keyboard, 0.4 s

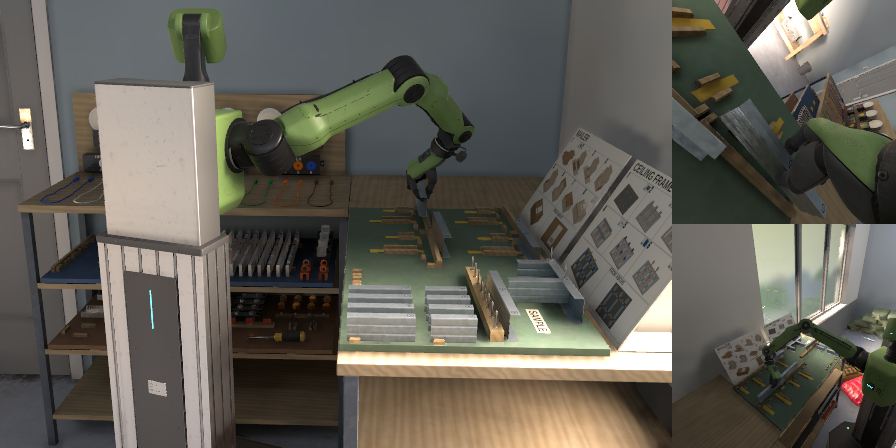R 241 486 1961, 16 91 39, -99 14 7, 0, tips 15 40 124, 24 52 124, 3 50 124, -10 43 56. Base. Camera 579, 0 28 96, 100 0 0

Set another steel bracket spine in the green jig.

> a4 f9 i1 q1 l1
